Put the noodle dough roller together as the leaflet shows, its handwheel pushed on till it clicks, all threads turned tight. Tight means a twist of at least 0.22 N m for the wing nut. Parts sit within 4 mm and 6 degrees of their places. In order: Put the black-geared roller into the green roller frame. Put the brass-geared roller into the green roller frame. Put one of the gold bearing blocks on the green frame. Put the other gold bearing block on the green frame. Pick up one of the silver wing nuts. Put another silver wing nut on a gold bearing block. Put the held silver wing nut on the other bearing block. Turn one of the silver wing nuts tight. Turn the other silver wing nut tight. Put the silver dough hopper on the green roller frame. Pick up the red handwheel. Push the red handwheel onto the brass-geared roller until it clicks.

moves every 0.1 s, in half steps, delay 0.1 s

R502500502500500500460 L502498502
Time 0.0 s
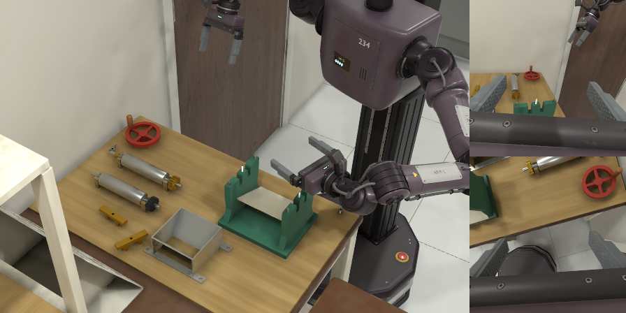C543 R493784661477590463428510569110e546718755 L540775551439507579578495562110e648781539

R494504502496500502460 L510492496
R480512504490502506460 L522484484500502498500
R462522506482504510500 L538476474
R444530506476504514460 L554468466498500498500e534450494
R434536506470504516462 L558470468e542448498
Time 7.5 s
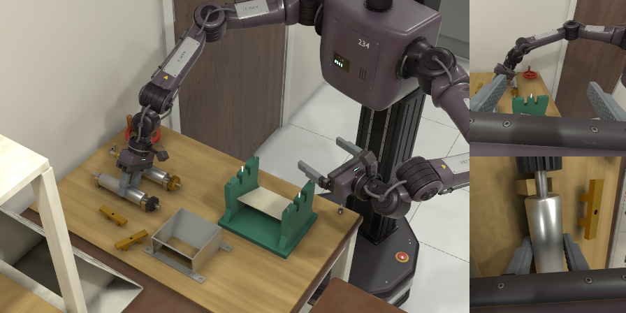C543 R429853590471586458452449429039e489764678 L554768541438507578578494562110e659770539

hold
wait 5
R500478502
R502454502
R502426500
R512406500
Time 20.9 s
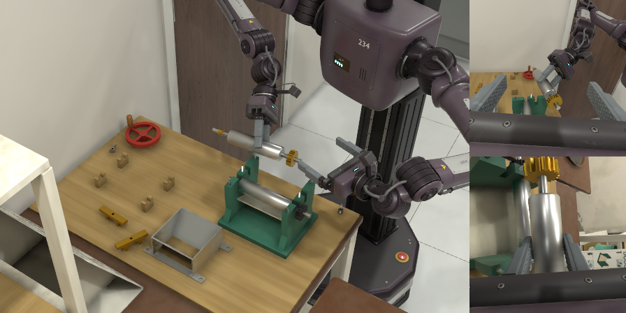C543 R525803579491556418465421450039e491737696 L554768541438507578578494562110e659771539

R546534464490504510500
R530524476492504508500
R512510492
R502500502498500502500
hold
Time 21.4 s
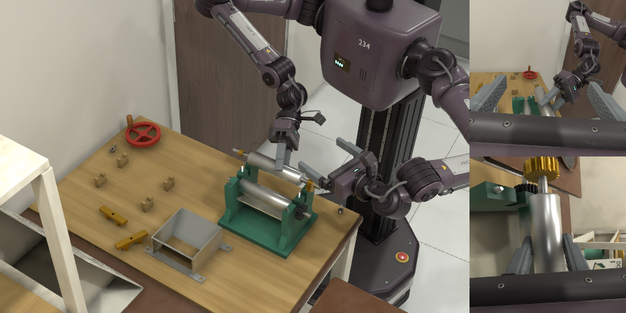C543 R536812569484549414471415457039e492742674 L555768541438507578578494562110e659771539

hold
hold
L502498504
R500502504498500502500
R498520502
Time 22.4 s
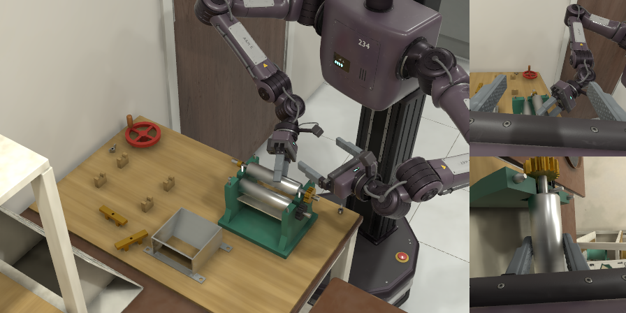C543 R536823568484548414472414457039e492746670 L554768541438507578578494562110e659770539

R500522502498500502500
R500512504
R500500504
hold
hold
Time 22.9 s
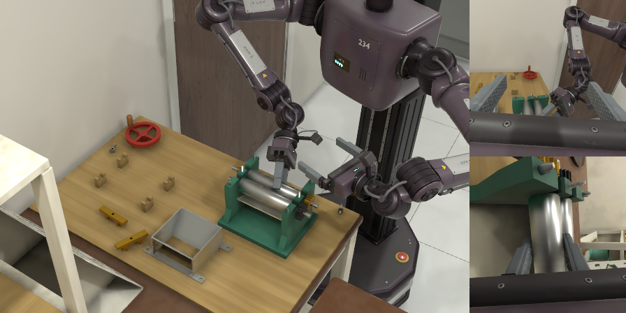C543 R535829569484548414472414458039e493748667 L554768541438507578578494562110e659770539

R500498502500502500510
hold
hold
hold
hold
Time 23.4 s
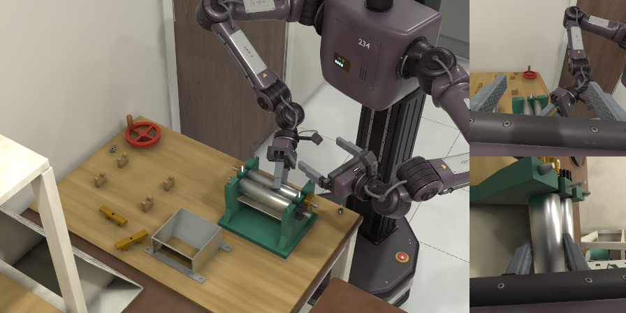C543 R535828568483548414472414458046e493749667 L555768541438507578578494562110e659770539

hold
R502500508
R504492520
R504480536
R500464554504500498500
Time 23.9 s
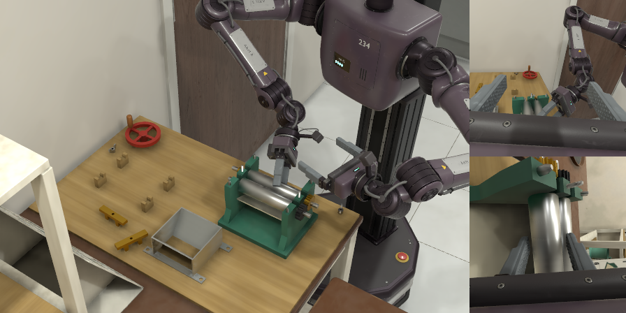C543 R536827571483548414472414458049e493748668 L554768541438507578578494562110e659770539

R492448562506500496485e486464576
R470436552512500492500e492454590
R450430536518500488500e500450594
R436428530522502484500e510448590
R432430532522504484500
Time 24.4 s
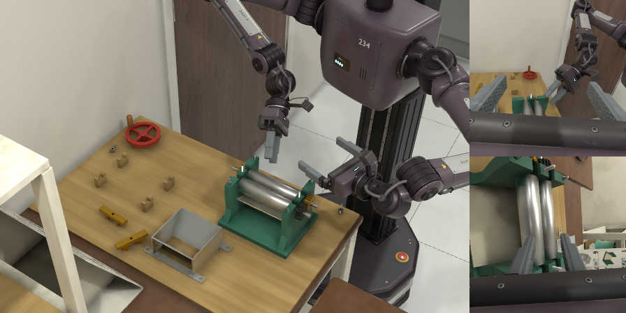C543 R528811583487558419466421449034e491738689 L555768541438507578578495562110e659770539

R432434538520504484500
R430438544518504482500
R428446552516506482500
R428454558512506482500
R428460562510506482500
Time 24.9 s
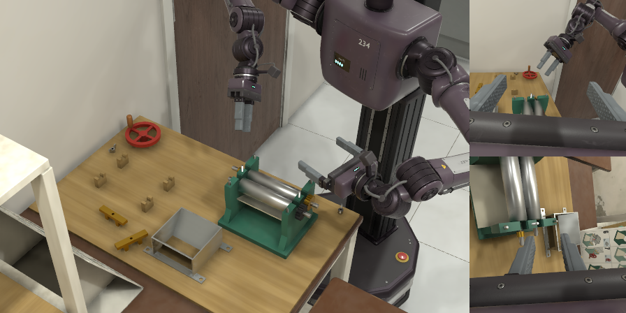C543 R509795595495572430452437439034e495732713 L555768541438507578578494562110e659770539

R426466566508508482500e518522562
R426474570508510482500e518522556
R428480572508510482500e516524546
R426486570506510482500e514524536
R422492570508512484500
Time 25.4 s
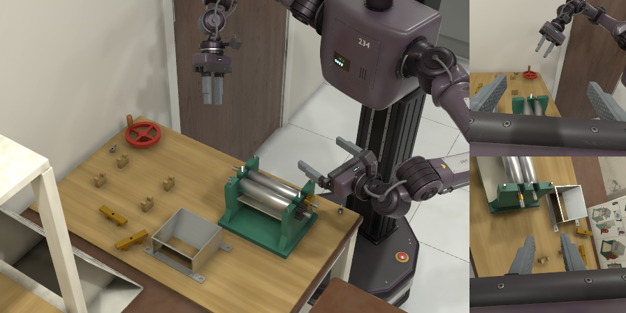C543 R490788613502577436438451439034e500740731 L554768541438507578578494562110e659770539

R422496570508516484500
R422502568508518486500
R422506564510518488500
R428510560510516490500
R444510546508514492500
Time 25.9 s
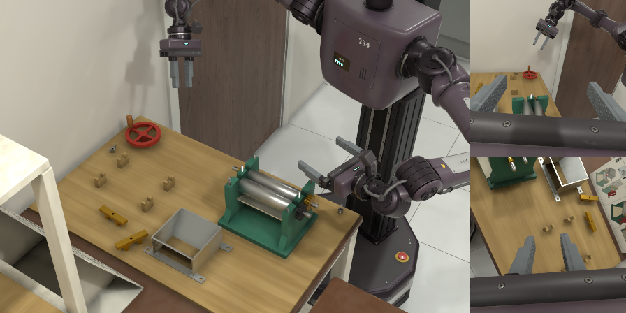C543 R468788631504581441423464447034e502745737 L554768541438507578578494562110e659770539

R462508532506512494500
R480504518
hold
hold
hold
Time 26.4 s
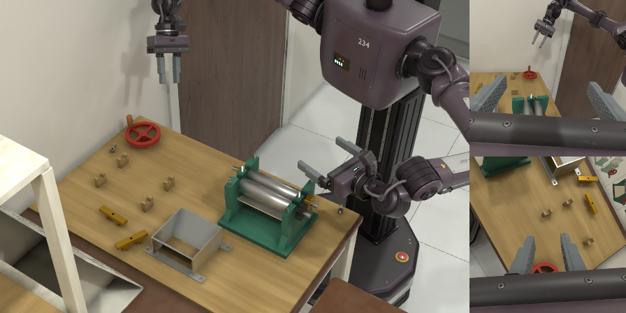C543 R461790637503582443419469451034e502745737 L554768541438507578578494562110e659770539

hold
B500500501
B502497508
B506493521
B510488536
B514484549
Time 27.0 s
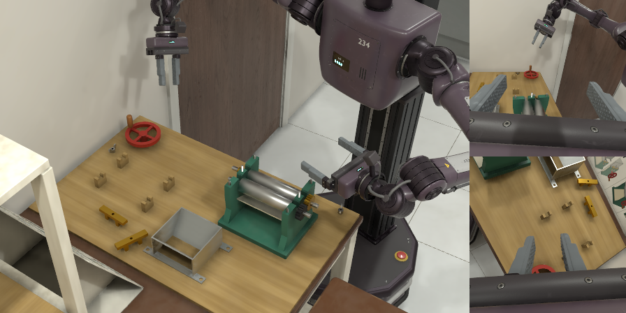C543 R460789633504582443420469448034e498745733 L557768540436507576576495564110e661770540

B517481559
B519479566
B520478570
B520478570
B519478568
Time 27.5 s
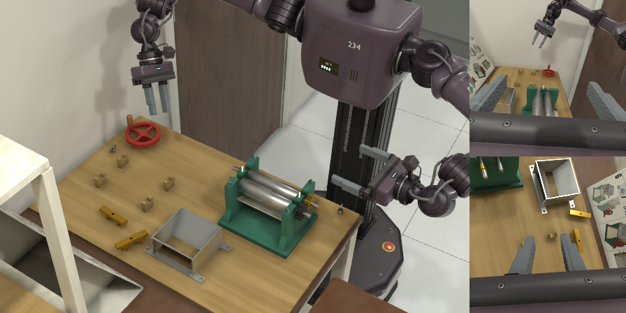C543 R457790599517582446434469431034e471745706 L572768531420507560560494580110e673770555

B517480562
B515483553
B512487541
B507491527
B503496512
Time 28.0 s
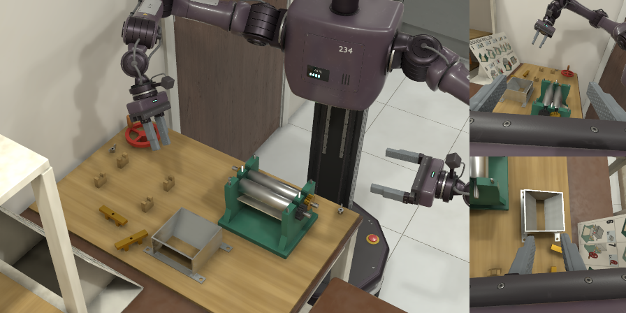C543 R461790568529582451451469419034e452745675 L588768526409507541541494591110e682770572

hold
hold
hold
hold
hold
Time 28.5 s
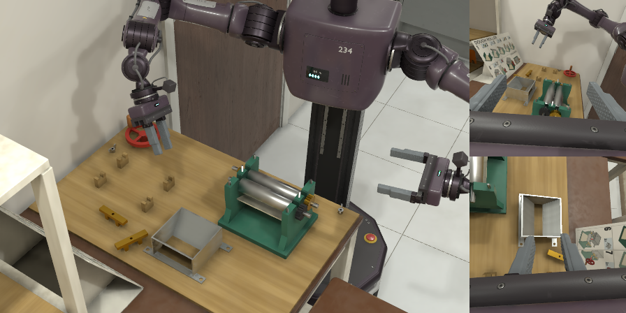C543 R462789565530582452452469418034e450745672 L590768526408507539539495592110e683770574

hold
hold
R488514504502502498500
R472536506506504496500
R456558506508504494500
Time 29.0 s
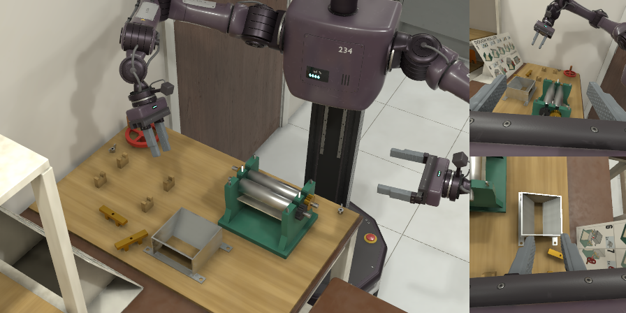C543 R460792565530583453451471418034e450745672 L590768526408507539539495592110e683770574

R442572506510506494500
R434580508512506494500
R432582510514506494500
R432582510512506494500
R434582508512504494500
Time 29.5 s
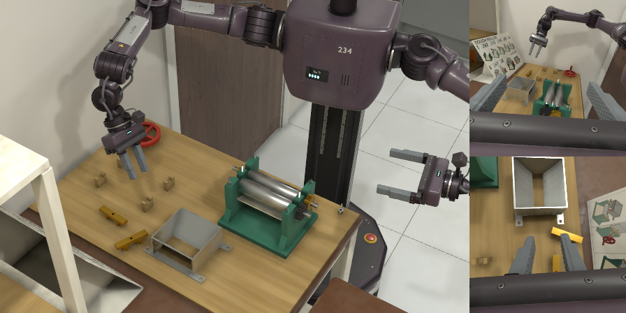C543 R443813567533586461446483418034e450746665 L590768526408507539539494592110e683770574

R436586510512504494500
R440588512512506496500
R444588514512506496500
R450582514510506496500
R462564512508506498500
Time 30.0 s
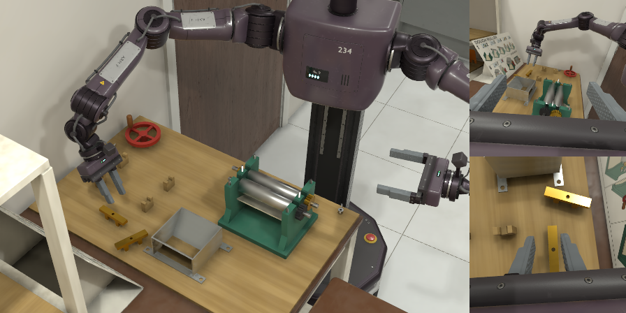C543 R426838569537588469441497419034e451750648 L590768526408507539539494592110e683770574

R474544510
R488522506502502500500
hold
hold
hold
hold
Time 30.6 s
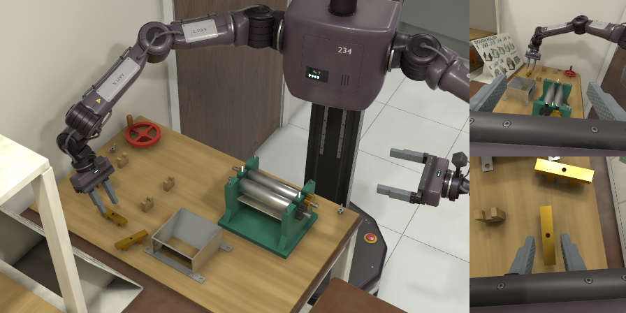C543 R421846571537588472439500420034e453756639 L590768526408507539539494592110e683770574

R506510498
R512522494
R514526492
R512522494
R508512498
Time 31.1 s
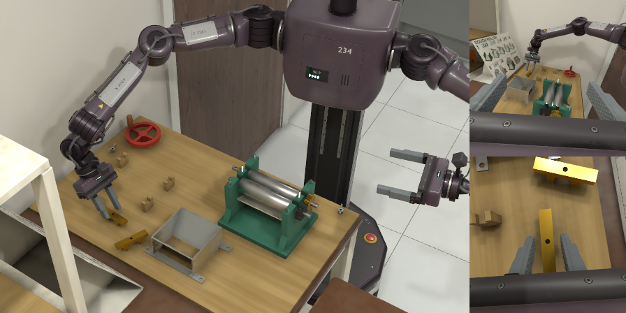C543 R423851569537588472439500420034e453758638 L590768526408507539539494592110e683770574

hold
R502498502
R502498502500500500466
hold
hold
hold
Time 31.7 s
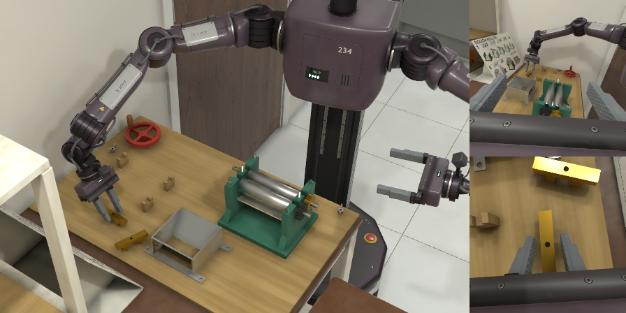C543 R423852569537588472439500420034e453759638 L590768526408507539539494592110e683770574

hold
hold
hold
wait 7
R504476502
R510454502500502500500
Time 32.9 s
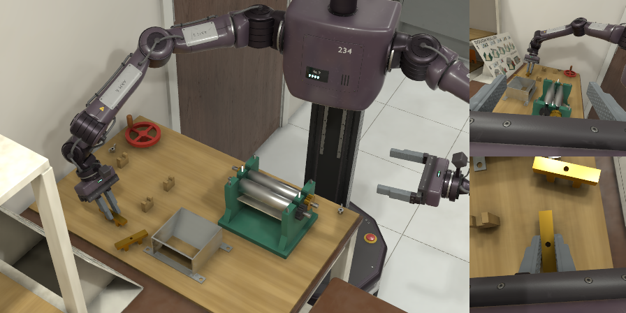C543 R423852569537588472439500420017e453759638 L590768526408507539539494592110e683770574

R530434502502512500500
R554426500504520498500
R574430498504528496500
R588440496506534496500
R594444494506536496500
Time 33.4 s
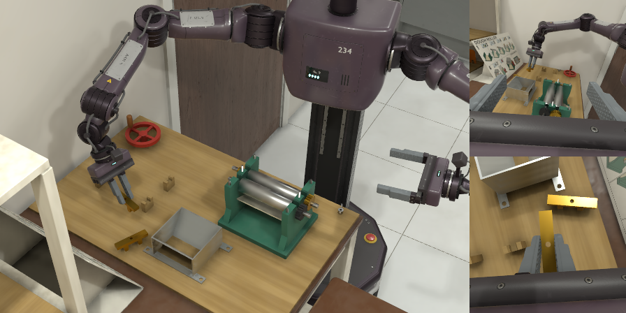C543 R436835568533589468426503433017e450752653 L590768526408507539539494592110e683770574

R596444494506536496500
R594444496504536498500
R594444496504534500500
R594446496502534500500
R592446494502534502500
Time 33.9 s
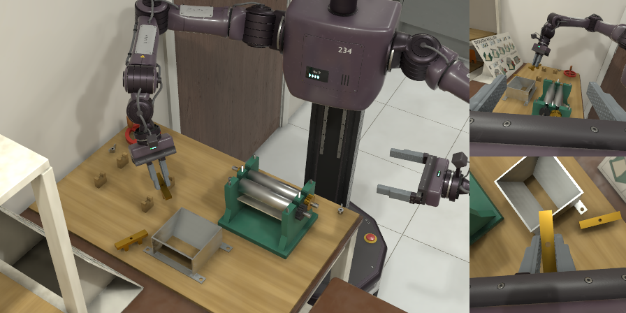C543 R462820566521590463408506462017e449752667 L590768526408507539539494592110e683770574

R592446494502532504500
R592446496500532506500e504468464
R592448498498532506500e508458454
R594450496498532506500
R598458496498534506500e526438414
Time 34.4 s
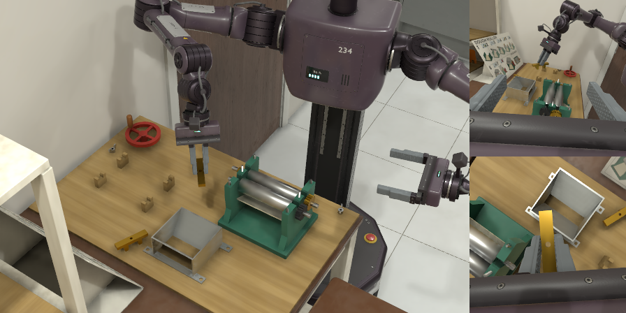C543 R487806564504591458400501492017e450746661 L590768526408507539539494592110e683770574

R600468496498536506500e544414404
R602480494498536504500e566398402
R604492494498536502500e590392402
R602502496496538500500e608408404
R600510496494538500500e622426407
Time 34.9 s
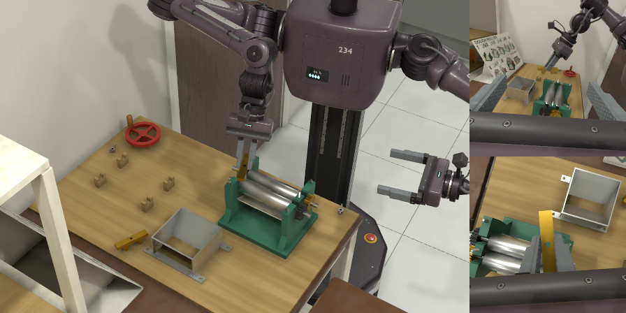C543 R515801562486590458403497526017e465722636 L590768526408507539539494592110e683770574

R598520496494536498500e630444417
R592524496496534496500e626464429
R572524498496526496500e596490444
R548518500496518498500
R522508502
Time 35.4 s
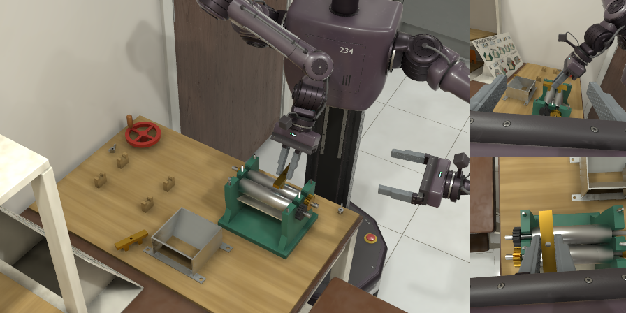C543 R539807560474588461415499553017e497708615 L590768526408507539539494592110e683770574

hold
hold
R500498504
R502498502500502500500
R512502494
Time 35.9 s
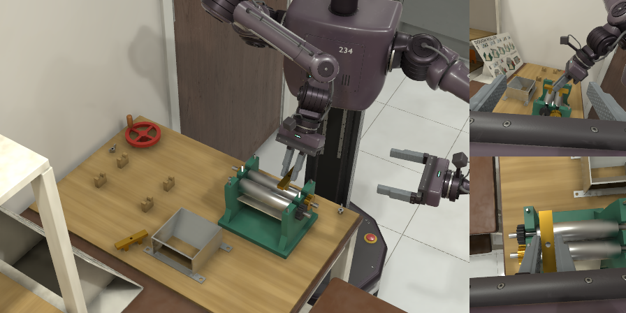C543 R540808560474588461417500555017e500709613 L590768526408507539539494592110e683770574

R522510486
R528518482
R530526482
R520528492
R506524500
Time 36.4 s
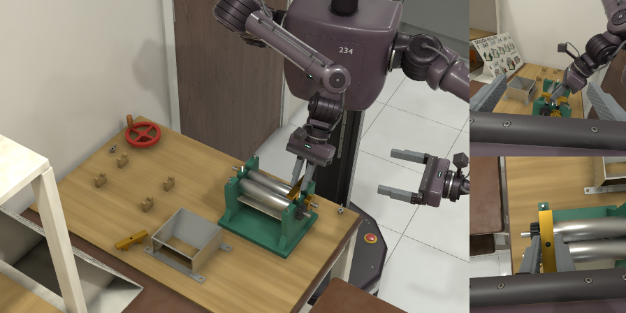C543 R547813556473588461417499556017e507712607 L590768526408507539539494592110e683770574

R498512504
R498502504
hold
hold
hold
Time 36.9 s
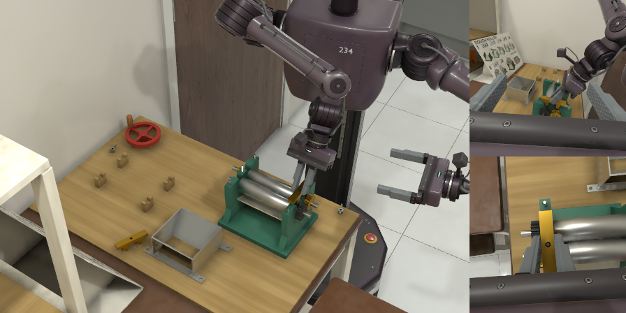C543 R547815556474588461417500556017e508714605 L590768526408507539539494592110e683770574

hold
R496498504
hold
hold
R498498502
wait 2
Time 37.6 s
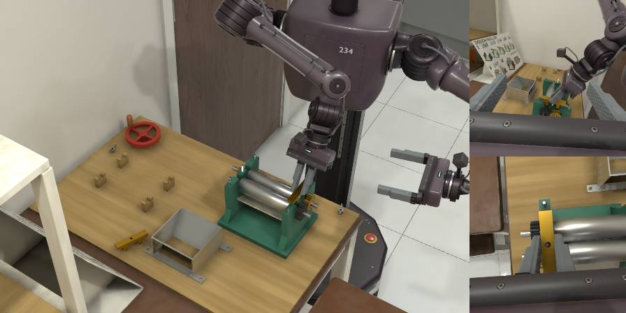C543 R547816556474588461417500556017e508714606 L590768526408507539539494592110e683770574

R498506502
R498514504
R498518504
R498516502
R498508502
hold
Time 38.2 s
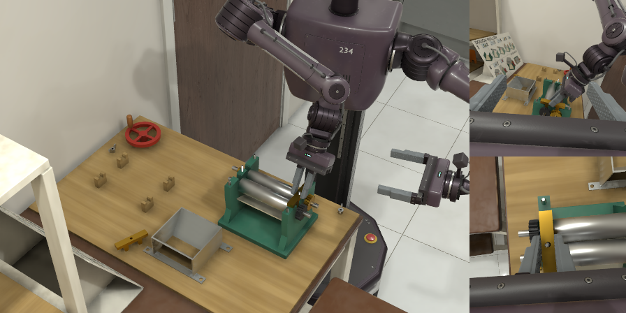C543 R547820556474588461417500556017e508716604 L590768526408507539539494592110e683770574

hold
R498500502500500500517
hold
hold
hold
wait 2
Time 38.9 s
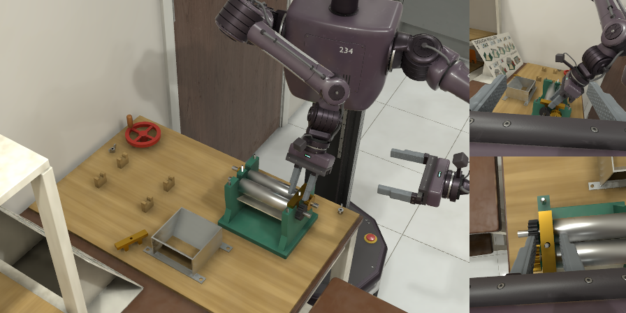C543 R547820556474588461417500556034e508716604 L590768526408507539539494592110e683770574

R500496506
R504482512
R506466514e504480514
R498452500
R486448478498498502500
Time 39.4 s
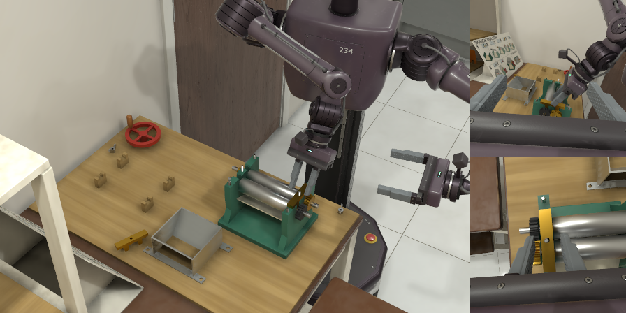C543 R548815557474588461417500556034e508714605 L590768526408507539539494592110e683770574

R464468450498498506500
R446494428498498506500
R438512422496496502500
R432520428494496500500e476522492
R428528438492498498500e470524494
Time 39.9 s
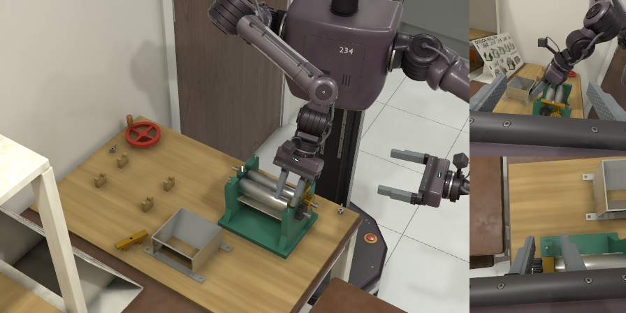C543 R536811540472587459416498554034e504714607 L590768526408507539539494592110e683770574

R426534444490498496500e458532494
R426534442490498496500e446550490
R428530438490498500500e446562486
R430526434492500504500e464562482
R440518436494500508500e480558482
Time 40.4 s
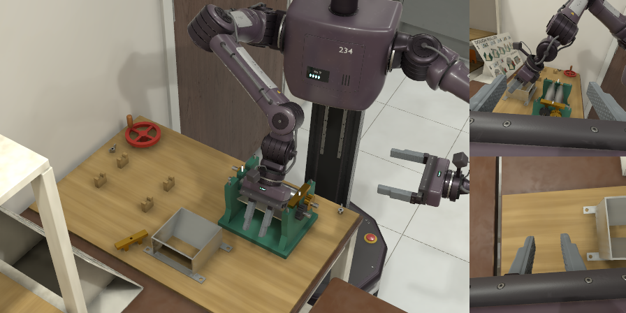C543 R516820522473583452415503552034e492724605 L590768526408507539539494592110e683770574

R456508448494500508500e496544482
R470502464496500506500
R486498482
hold
R498498502
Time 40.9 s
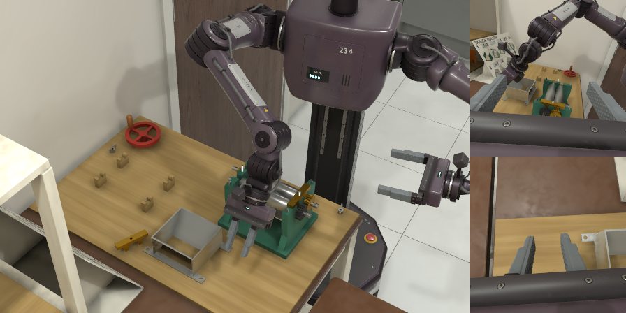C543 R507822511469581450415500552034e490733602 L590768526408507539539494592110e683770574

hold
B500500499
B499502492
R500498504 B497505478
B495509463
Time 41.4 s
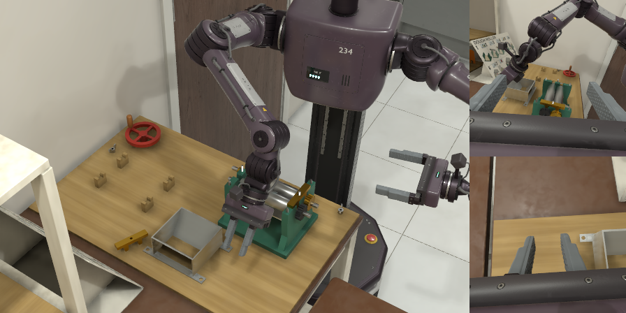C543 R504822513468581450416500554034e490733603 L588768526409507541540494591110e683770573

B493512450
B492514440
B491515433
B491515431
B491515433
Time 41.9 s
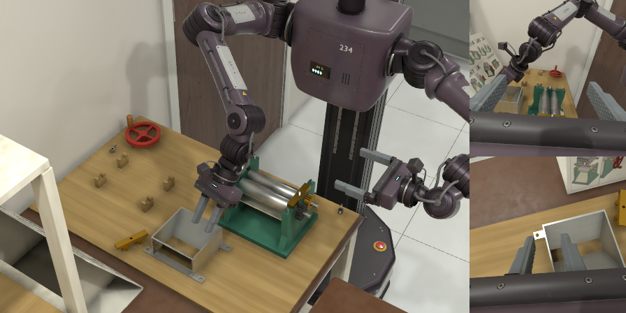C543 R483822534458581458429500571034e487733623 L567768529420507559559494580110e671770556

B492514437
R500498502500500502500 B493512446
B494510457
B496507471
B499503487
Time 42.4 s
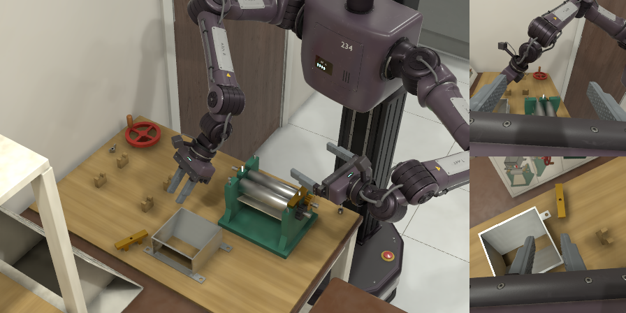C543 R466822558450580467445500584034e490733646 L548768536434507575574494566110e654770541

hold
hold
hold
R502498504
hold
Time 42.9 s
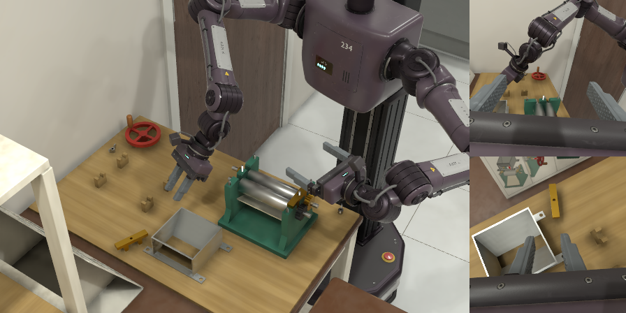C543 R465822560450580468446500584034e490733648 L547768536435507575575494566110e652770539

hold
hold
R484504496
R468510490498500502500e494528492
R450520482498498504500e490544490
R436532478498498506500
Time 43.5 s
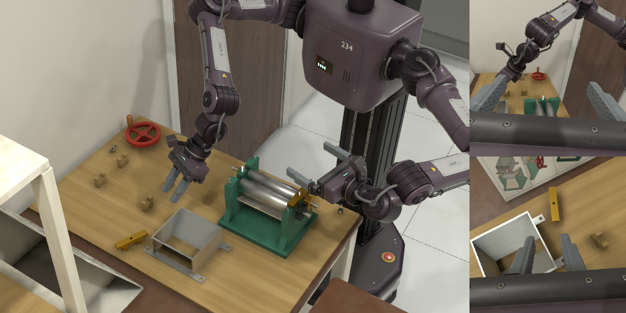C543 R462823558449580468446500584034e490735648 L547768536435507575575494566110e652770539

R432546478498498506500
R438558478498496504500e498568482
R448564480496498502500
R456564486496500502500
R470552488e510558482
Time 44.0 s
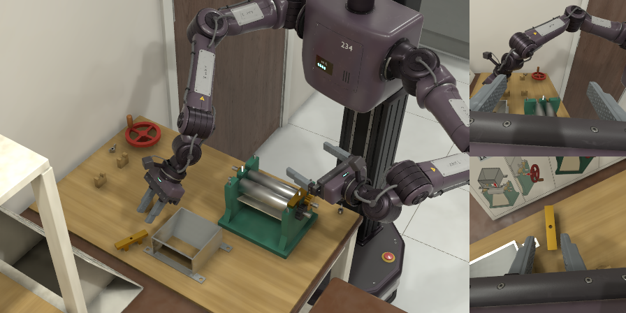C543 R445837551447578466445499583034e489751643 L547768536435507575575494566110e652770539

R482536492e508550490 Le494498498
R490518500
R498506504498500500500
hold
hold
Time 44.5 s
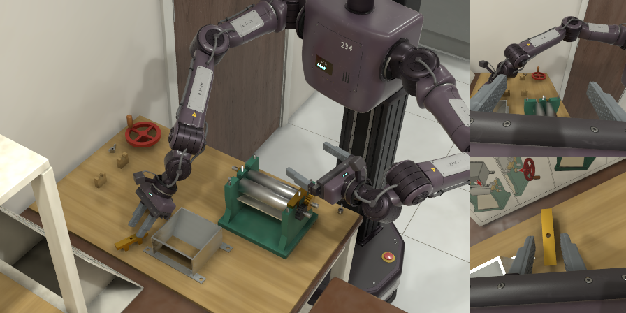C543 R440846549447577465445500583034e490760641 L547768536435507575575495566110e652770539

hold
hold
R492510498
R486522492500498502500
R484526490
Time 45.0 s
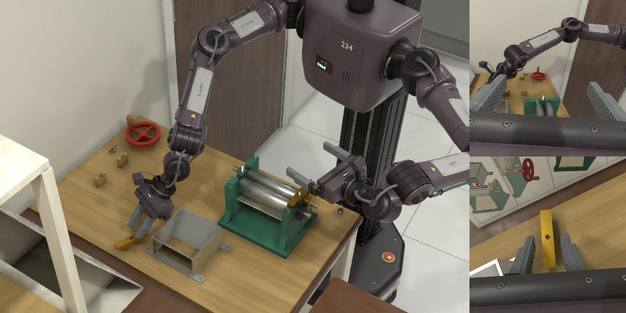C543 R439848549447577465445500583034e490761641 L547768536435507575575494566110e652770539

R486522492e522544480
R492512496
hold
R500496504
R500496506500500500466
